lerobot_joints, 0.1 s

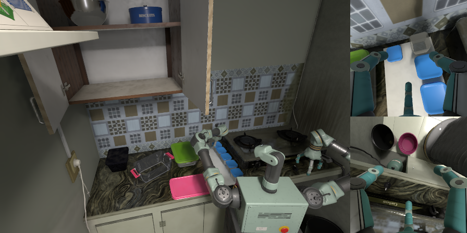R joints 138 77 -108 120 -120 141 81, 325 -401 1014, 0 0 -100, 0 100 0, 118, tips 0 -67 147, 58 34 146, -58 34 146. L joints 114 20 -116 77 -127 79 -19, 718 165 985, 63 20 -75, 46 -87 15, 99, tips 0 57 147, 50 -28 147, -50 -29 147. Torso joints 245. Base. Camera -636 398 1864, 90 6 -43, 4 -100 -4
{"right_j1.pos": 138.4, "right_j2.pos": 76.6, "right_j3.pos": -108.2, "right_j4.pos": 119.9, "right_j5.pos": -120.2, "right_j6.pos": 140.9, "right_j7.pos": 81.3, "right_grip.pos": 83, "right_thumb_x.pos": 0.0, "right_thumb_y.pos": -67.2, "right_thumb_z.pos": 146.5, "right_index_x.pos": 57.9, "right_index_y.pos": 33.6, "right_index_z.pos": 146.4, "right_middle_x.pos": -57.9, "right_middle_y.pos": 33.6, "right_middle_z.pos": 146.4, "left_j1.pos": 114.2, "left_j2.pos": 19.7, "left_j3.pos": -115.8, "left_j4.pos": 77.3, "left_j5.pos": -127.5, "left_j6.pos": 79.3, "left_j7.pos": -19.2, "left_grip.pos": 69, "left_thumb_x.pos": 0.0, "left_thumb_y.pos": 57.4, "left_thumb_z.pos": 146.7, "left_index_x.pos": 49.6, "left_index_y.pos": -28.4, "left_index_z.pos": 146.7, "left_middle_x.pos": -49.6, "left_middle_y.pos": -29.0, "left_middle_z.pos": 146.5, "t1.pos": 245.0, "forward.pos": 0.0, "left.pos": 0.0, "turn_left.pos": 0.0}

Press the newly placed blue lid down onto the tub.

{"right_j1.pos": 138.3, "right_j2.pos": 76.6, "right_j3.pos": -108.2, "right_j4.pos": 119.9, "right_j5.pos": -120.2, "right_j6.pos": 140.8, "right_j7.pos": 81.3, "right_grip.pos": 83, "right_thumb_x.pos": 0.0, "right_thumb_y.pos": -67.6, "right_thumb_z.pos": 146.3, "right_index_x.pos": 57.7, "right_index_y.pos": 33.3, "right_index_z.pos": 146.2, "right_middle_x.pos": -57.7, "right_middle_y.pos": 33.3, "right_middle_z.pos": 146.2, "left_j1.pos": 111.9, "left_j2.pos": 20.9, "left_j3.pos": -119.1, "left_j4.pos": 81.1, "left_j5.pos": -129.8, "left_j6.pos": 75.4, "left_j7.pos": -25.9, "left_grip.pos": 70, "left_thumb_x.pos": 0.0, "left_thumb_y.pos": 57.1, "left_thumb_z.pos": 146.7, "left_index_x.pos": 49.9, "left_index_y.pos": -28.5, "left_index_z.pos": 146.7, "left_middle_x.pos": -49.2, "left_middle_y.pos": -29.7, "left_middle_z.pos": 146.5, "t1.pos": 244.9, "forward.pos": 0.0, "left.pos": -0.1, "turn_left.pos": 0.0}
